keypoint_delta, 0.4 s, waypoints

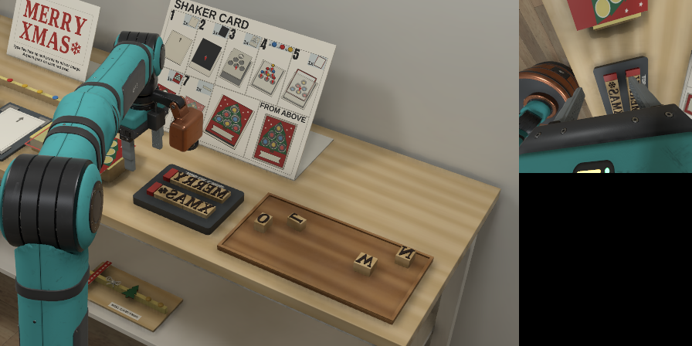R -190 1010 1419, 0 100 0, 51 0 86, 80. Camera 1923, 2 59 80, 100 -4 0

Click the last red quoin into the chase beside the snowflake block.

R473431497489499483509499518
